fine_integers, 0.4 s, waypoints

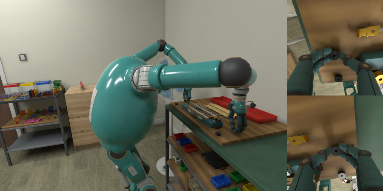R 463 -319 880, 0 0 -100, -18 -98 0, 16, tips 0 -16 145, 12 16 146, -12 17 146. L 469 156 880, 0 0 -100, -20 -98 0, 16, tips 0 17 145, 12 -16 146, -12 -17 146. Base. Camera -149 -908 1280, 24 93 -28, 96 -26 -4
46260,-31943,88003,31280,-2894,-41,1572,0,-1649,14508,1152,1616,14630,-1152,1651,14601,46876,15649,88040,-31228,3121,50,1643,0,1683,14468,1152,-1625,14629,-1152,-1715,14580,0,0,0

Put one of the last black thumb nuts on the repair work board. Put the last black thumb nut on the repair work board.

46127,-31953,87567,31237,-3334,-24,95,0,-347,14013,1152,509,14252,-1152,654,14238,46790,15692,87587,-31278,3312,23,178,0,413,13979,1152,-582,14226,-1152,-667,14237,2,5,0
